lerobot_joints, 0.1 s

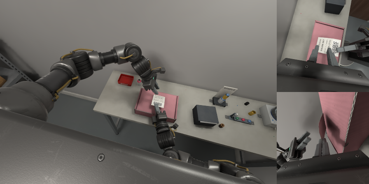R joints 17 15 -90 89 59 -19 -63, 462 -1 119, 91 37 -19, -20 1 -98, 0. L joints 62 18 -75 79 -65 -10 50, 539 17 174, 0 -49 -87, -100 0 0, 28. Torso joints 912. Base. Head 15 58. Camera 117 18 794, 52 14 -84, 26 -97 0
{"right_j1.pos": 16.7, "right_j2.pos": 15.4, "right_j3.pos": -89.6, "right_j4.pos": 89.1, "right_j5.pos": 58.9, "right_j6.pos": -18.6, "right_j7.pos": -62.7, "right_grip.pos": 0, "left_j1.pos": 61.8, "left_j2.pos": 17.5, "left_j3.pos": -74.6, "left_j4.pos": 78.8, "left_j5.pos": -65.3, "left_j6.pos": -9.8, "left_j7.pos": 49.6, "left_grip.pos": 25, "t1.pos": 912.2, "forward.pos": 0.0, "left.pos": 0.0, "turn_left.pos": 0.0, "pan.pos": 15.0, "tilt.pos": 57.6}

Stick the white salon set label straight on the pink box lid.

{"right_j1.pos": 16.1, "right_j2.pos": 14.8, "right_j3.pos": -89.6, "right_j4.pos": 85.8, "right_j5.pos": 58.3, "right_j6.pos": -16.6, "right_j7.pos": -60.8, "right_grip.pos": 0, "left_j1.pos": 59.8, "left_j2.pos": 15.6, "left_j3.pos": -75.7, "left_j4.pos": 74.8, "left_j5.pos": -62.2, "left_j6.pos": -10.1, "left_j7.pos": 46.3, "left_grip.pos": 25, "t1.pos": 912.2, "forward.pos": 0.0, "left.pos": 0.0, "turn_left.pos": 0.0, "pan.pos": 15.1, "tilt.pos": 57.5}
